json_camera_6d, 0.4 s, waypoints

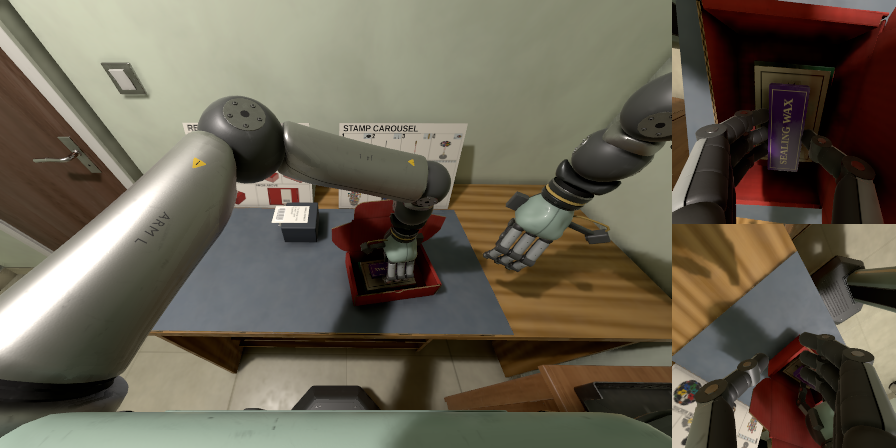R 365 58 493, -14 68 72, -53 57 -63, 35, tips 0 -27 145, 23 26 147, 0 26 147, -23 26 147. L 152 120 619, 0 67 74, -15 -74 66, 34, tips 0 28 144, 23 -24 147, 0 -24 146, -23 -24 147. Base. Head 0 48. Camera 611, 0 -67 -75
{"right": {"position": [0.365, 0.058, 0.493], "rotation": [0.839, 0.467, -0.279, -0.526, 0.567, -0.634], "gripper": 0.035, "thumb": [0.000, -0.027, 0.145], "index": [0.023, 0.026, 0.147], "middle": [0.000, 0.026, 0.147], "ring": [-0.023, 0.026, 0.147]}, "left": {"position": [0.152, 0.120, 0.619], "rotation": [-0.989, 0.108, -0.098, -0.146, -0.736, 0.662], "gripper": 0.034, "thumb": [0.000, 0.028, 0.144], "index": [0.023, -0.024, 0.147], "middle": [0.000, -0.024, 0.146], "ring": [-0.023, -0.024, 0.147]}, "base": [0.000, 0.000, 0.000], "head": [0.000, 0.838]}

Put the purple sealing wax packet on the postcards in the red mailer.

{"right": {"position": [0.365, 0.058, 0.493], "rotation": [0.839, 0.467, -0.279, -0.526, 0.566, -0.635], "gripper": 0.036, "thumb": [0.000, -0.028, 0.145], "index": [0.023, 0.026, 0.146], "middle": [0.000, 0.026, 0.146], "ring": [-0.023, 0.026, 0.146]}, "left": {"position": [0.151, 0.134, 0.635], "rotation": [-0.989, 0.111, -0.097, -0.147, -0.737, 0.659], "gripper": 0.020, "thumb": [0.000, 0.014, 0.140], "index": [0.023, -0.017, 0.145], "middle": [0.000, -0.016, 0.144], "ring": [-0.023, -0.016, 0.145]}, "base": [0.000, 0.000, 0.000], "head": [-0.001, 0.838]}
